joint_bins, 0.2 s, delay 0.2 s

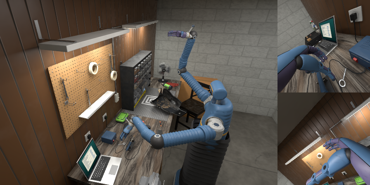R joints 118 33 -26 89 70 -87 107, 490 -195 1113, 35 94 -5, 93 -34 11, 116, tips 15 -27 139, 23 111 142, 6 111 142, -11 112 137. L joints 90 37 -102 89 47 -103 138, 858 307 122, 28 14 -95, -13 -97 -19, 57, tips 15 -5 144, 24 -77 142, 6 -78 142, -9 -31 71. Torso joints 469. Camera 300 1476 1331, 28 -84 -46, -95 -32 1

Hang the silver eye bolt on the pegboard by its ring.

129 127 128 126 128 128 127 255 128 128 128 128 128 128 128 128 128 128 128 128 125 121 124 115 134 129 118 125 128 128 128 128 128 128 128 128 128 128 128 128 125
